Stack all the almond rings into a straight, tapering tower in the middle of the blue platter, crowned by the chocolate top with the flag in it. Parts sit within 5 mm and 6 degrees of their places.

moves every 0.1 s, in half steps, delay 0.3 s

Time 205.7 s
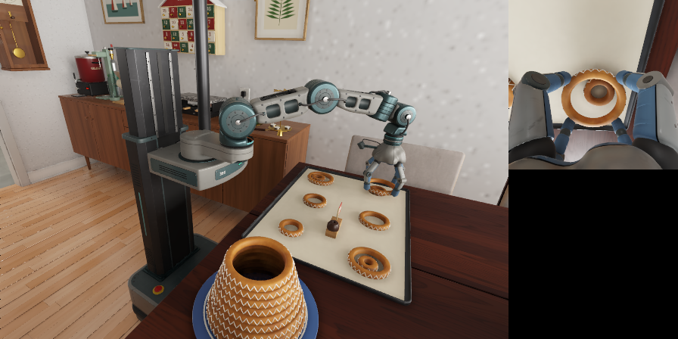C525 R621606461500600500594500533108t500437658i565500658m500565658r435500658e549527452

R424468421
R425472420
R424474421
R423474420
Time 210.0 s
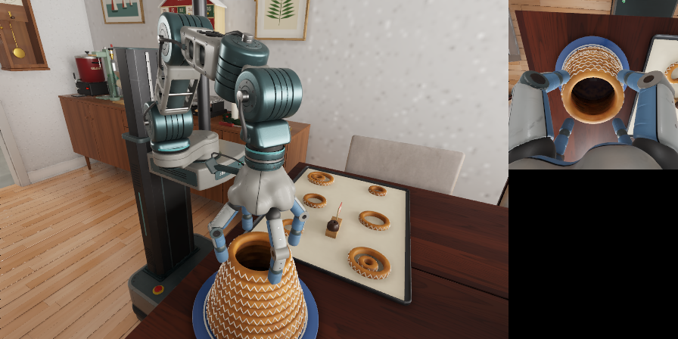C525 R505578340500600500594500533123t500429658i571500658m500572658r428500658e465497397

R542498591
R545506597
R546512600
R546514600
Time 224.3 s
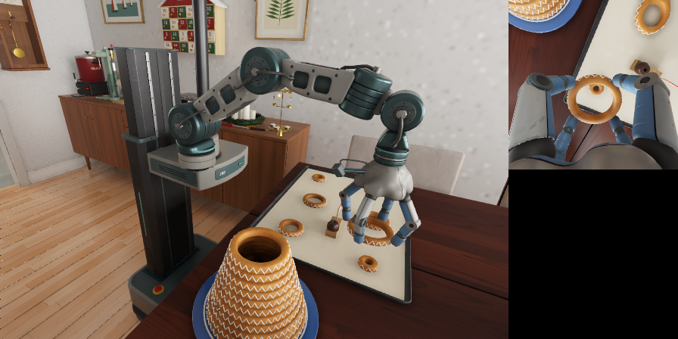C525 R566585366500600499574500567092t500447657i557500658m500558658r445500658e502508403

R409468457
R406472457
R405478456
R405480456e438492489
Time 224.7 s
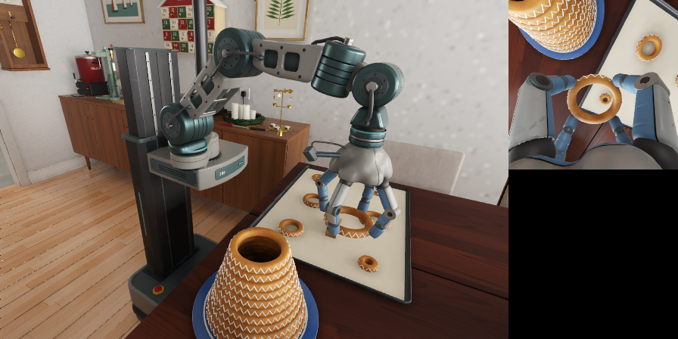C525 R547576358500600500574500567092t500447657i557500658m500558658r445500658e488501401

R409486457
R413490459
R424494463
R432498469
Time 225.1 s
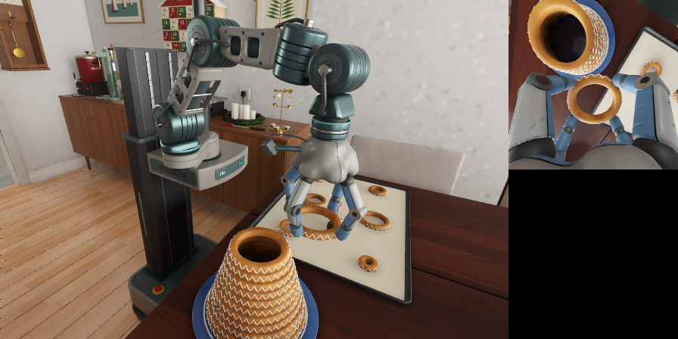C525 R527571348500600500574500567092t500447657i557500658m500558658r445500658e475498399

R443504474
R456510479t500504500i493501499r506501499
R471518486i493501499r506501499
R485524493i493501499r506501499
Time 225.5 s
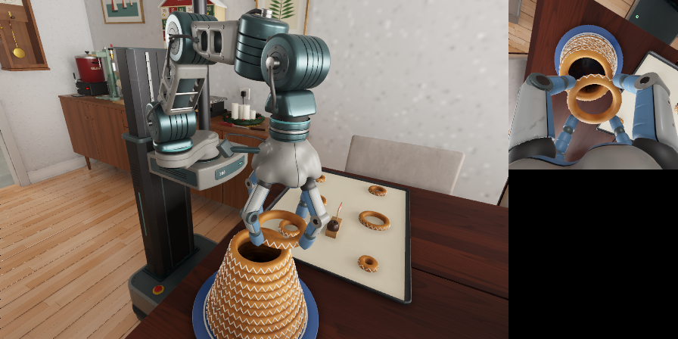C525 R511570341500600500574500567092t500447657i557500658m500558658r445500658e466497398

R495520497i493501499r506501499
R500514500i493501499r506501499
Ri493501499r506501499
Ri493501499r506501499
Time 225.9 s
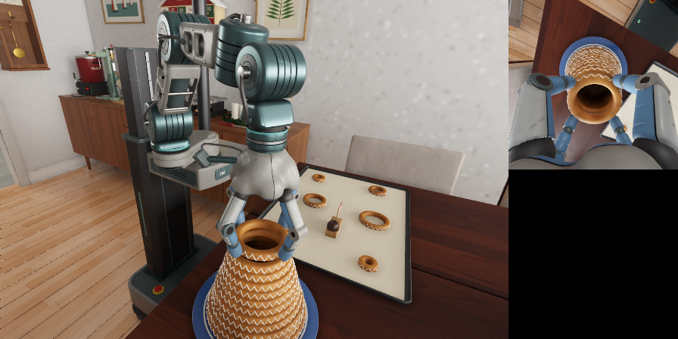C525 R505574338500600500574500567092t500446657i557500657m500558658r445500657e465498396

Ri493501500r507501500
Ri493501500r507501500
Rt500503500i495501500m500495500r505501500
Rt500501500i498500500m500498500r502500500
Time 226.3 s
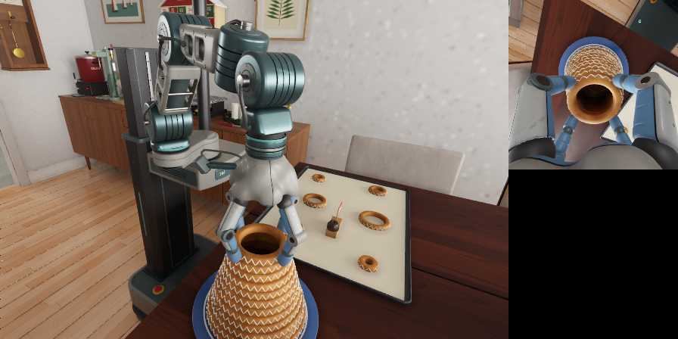C525 R505575338500600500574500567093t500446658i558500658m500558658r445500657e465498397

R500496500t500499500i501500500m500501500r499500500
R500486500t500497500i503500500m500503500r497500500
R502476501t500495500i505500500m500505500r495500500
R506462506t500482500i516500500m500516500r484500500
R516454512i513500500m500512500r485500500
R536460530
R555476547
